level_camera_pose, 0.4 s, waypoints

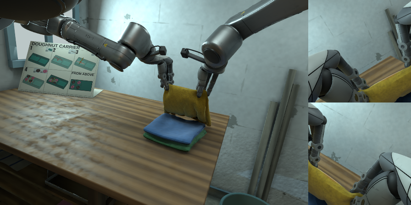R 177 169 704, -6 95 32, 33 -28 90, 1, tips 16 36 134, 26 52 135, 7 55 136, -11 52 132. L 66 168 758, 29 94 16, -47 29 -83, 0, tips 17 -40 135, 27 -55 136, 5 -58 136, -11 -52 132. Camera 344, 2 30 95, 100 -8 0
R544542426494595532533472590001t500500500i500500500m500500500r500500500 L517542440529594516453529417000t500500500i500500500m500500500r500500500

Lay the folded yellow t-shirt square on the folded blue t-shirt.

R537560410494595531533473590000t505539482i493480490m498488493 L509560424528595515452527416000t505463481i492523488m501512494
